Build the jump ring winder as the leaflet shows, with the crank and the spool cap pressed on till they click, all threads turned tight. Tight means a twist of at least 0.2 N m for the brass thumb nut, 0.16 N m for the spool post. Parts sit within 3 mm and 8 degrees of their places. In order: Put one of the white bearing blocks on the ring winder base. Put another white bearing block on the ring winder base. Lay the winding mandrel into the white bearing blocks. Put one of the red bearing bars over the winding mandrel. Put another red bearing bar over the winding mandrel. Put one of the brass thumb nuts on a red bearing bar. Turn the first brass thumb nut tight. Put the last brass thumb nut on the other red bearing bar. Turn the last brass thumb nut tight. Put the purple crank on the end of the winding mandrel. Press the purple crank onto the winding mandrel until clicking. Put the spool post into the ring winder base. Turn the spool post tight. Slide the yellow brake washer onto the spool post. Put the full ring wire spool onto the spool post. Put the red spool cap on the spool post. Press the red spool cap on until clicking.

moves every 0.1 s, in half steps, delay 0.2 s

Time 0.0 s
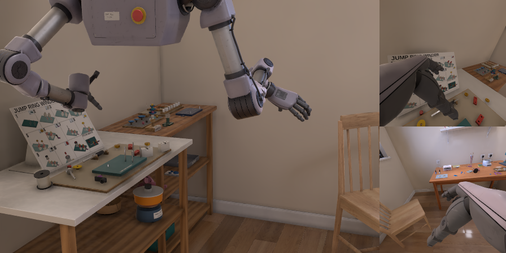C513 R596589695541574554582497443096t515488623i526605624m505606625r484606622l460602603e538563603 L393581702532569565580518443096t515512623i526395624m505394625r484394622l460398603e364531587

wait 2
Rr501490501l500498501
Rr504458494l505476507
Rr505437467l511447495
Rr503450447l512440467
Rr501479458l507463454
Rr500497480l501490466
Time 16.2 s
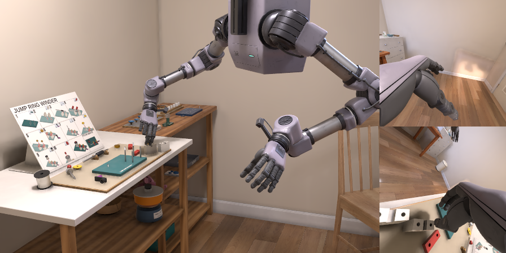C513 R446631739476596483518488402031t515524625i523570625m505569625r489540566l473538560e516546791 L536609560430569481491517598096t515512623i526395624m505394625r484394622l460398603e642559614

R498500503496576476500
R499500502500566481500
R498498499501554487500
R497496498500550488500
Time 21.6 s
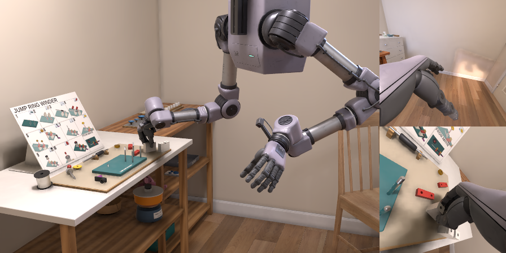C513 R447635748521596520431500572015t515533624i522563626m505562625r489540562l473538556e534592739 L536608560430569481490518598096t515512623i526395624m505394625r484394622l460398603e642559614

R491432459487426525500r500501497l500501498
R480446438491424525500
R476462426496424528500
R474478425502426527500r500501499l500501498
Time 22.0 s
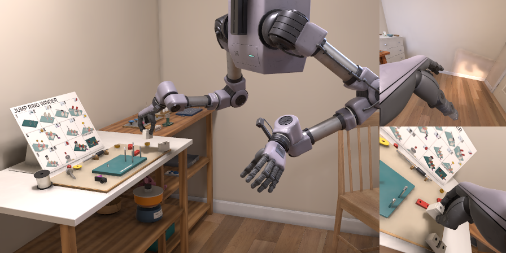C513 R445620745499599516408493538015t515533624i522562625m505562625r488540558l473538554e544582760 L536609560430569481491517598096t515512623i526395624m505394625r484394622l460398603e642559614

R475486423507424523500
R474492432512424515500
R475498442518424505500
R476502447524424496500
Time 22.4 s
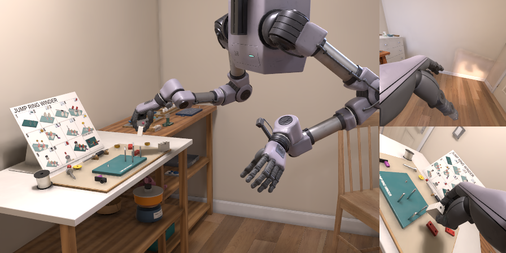C513 R440614729475596510404477486015t515533624i522562625m505562625r488542556l472539552e548579764 L536609560430569481490518598096t515512623i526395624m505394625r484394622l460398603e642559614

R476502447527422491500
R476506447525422490500
R476508447525422490500
R479514451523434491500
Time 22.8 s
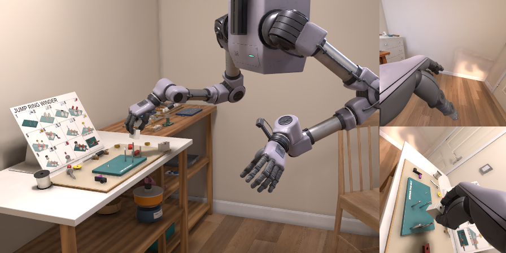C513 R435614718470595510426484435015t515533624i522562625m505562625r488542556l472539551e539579764 L536609560430569481490518598096t515512623i526395624m505394625r484394622l460398603e642559614

R480520457514456492500
R487522468505480496500
R495512485501492498500
R499504497
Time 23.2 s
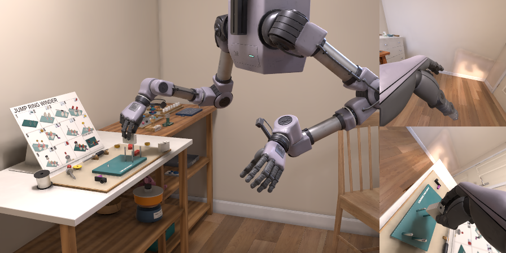C513 R431617708471595512461499408015t515533624i522562625m505562625r488542556l472539551e526585755 L536608560430569481490518598096t515512623i526395624m505394625r484394622l460398603e642559614

hold
hold
R500500500500498500500
R498502503497492501500
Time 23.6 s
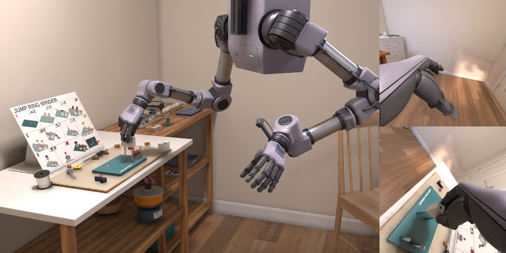C513 R430618706471595511464500407015t515533624i522562625m505562625r488542556l472539551e525586752 L536609560430569481490517598096t515512623i526395624m505394625r484394622l460398603e642559614

R498506503497490501500
R500508504
R501510498500498500500
R500512500
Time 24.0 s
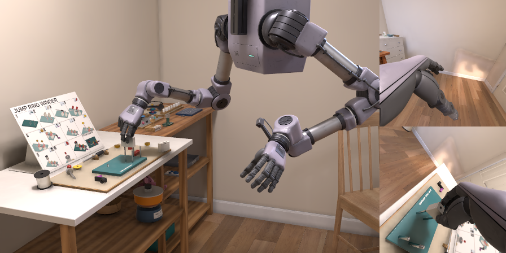C513 R430619706470595509469499405015t515533624i522562625m505562625r488542556l472539551e524585754 L536609560430569481490517598096t515512623i526395624m505394625r484394622l460398603e642559614

R500512500
R500512500
R500512500
R500510500
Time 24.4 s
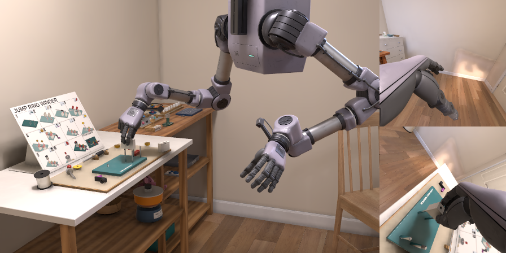C513 R430621706470595509469499405015t515533624i522562625m505562625r488542556l472539551e524586753 L536609560430569481490518598096t515512623i526395624m505394625r484394622l460398603e642559614

R500510500
R500512500
R500500500
hold
